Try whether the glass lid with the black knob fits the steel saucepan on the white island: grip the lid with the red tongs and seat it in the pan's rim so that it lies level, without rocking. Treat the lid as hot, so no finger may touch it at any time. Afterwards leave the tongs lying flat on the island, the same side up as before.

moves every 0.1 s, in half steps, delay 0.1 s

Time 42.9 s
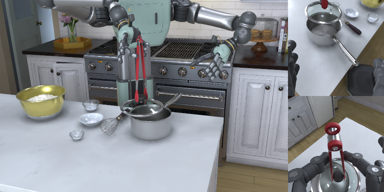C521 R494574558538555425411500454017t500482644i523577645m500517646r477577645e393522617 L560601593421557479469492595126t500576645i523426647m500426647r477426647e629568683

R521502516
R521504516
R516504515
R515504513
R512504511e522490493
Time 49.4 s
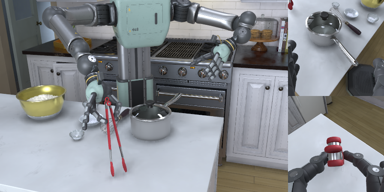C521 R467613497539560430413500451020t500481645i523585641m500518647r477585641e400543608 L559601594421557479469493595126t500576645i523426647m500426647r477426647e629568683

R440568573526486516500
R442568561525486517500
R442572555526484518500
R448576542525484520500
R455578529522486520500
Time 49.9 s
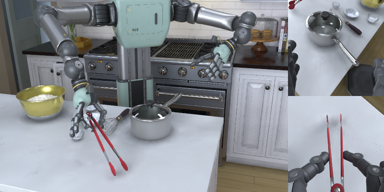C521 R451631516537579451420499440020t500480645i523585641m500518647r477585641e390543613 L559601593421557479469492595126t500576645i523426647m500426647r477426647e629568683

R467572516519488517500
R476562506515490516500
R485548502512492514500
R489530501509494508500
R490522502506496505500
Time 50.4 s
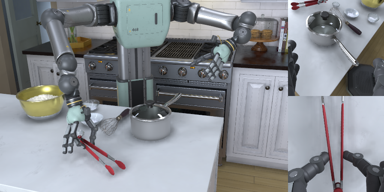C521 R442651521528591469428498431020t500480645i523585641m500518647r477585641e400546607 L559601593421557479469492595126t500576645i523426647m500426647r477426647e629568683

R493518502504496504500
R497508503503498503500
hold
hold
hold
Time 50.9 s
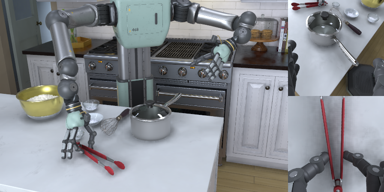C521 R441655521526593473429499429020t500480645i523585641m500518647r477585641e405547605 L560601593421557479469492595126t500576645i523426647m500426647r477426647e629568683

Rt500504499m500494498
R500496503t500501500m500499500
Rt500499500m500501500
hold
Rt500500499m500499499
Rt500500499m500499499
Rt500497499m500502499
R500494503t500493499i500507496m500506499r500507496
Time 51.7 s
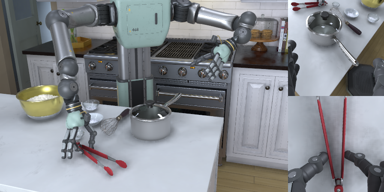C521 R441655521526593473429499429026t500478646i523585641m500522647r477585641e405547605 L559601593421557479469492595126t500576645i523426647m500426647r477426647e629568683

R500484503t500489499i500511493m500510499r500511493
R499472504t500489500i500512491m500510500r500512492
R496454507t500489500i500511492m500510500r500511492
R492436509t500490500i500508494m500509500
R485422516m500507500r500505496
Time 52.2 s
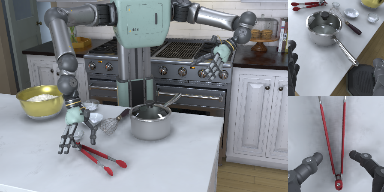C521 R441649521526593473429499429048t500466645i523597633m500532647r477598633e403543606 L559601593421557479469492595126t500576645i523426647m500426647r477426647e629568683

R480418525
R476422527
R477434525i500500499
R484454521
R489468515501502501500i500501499
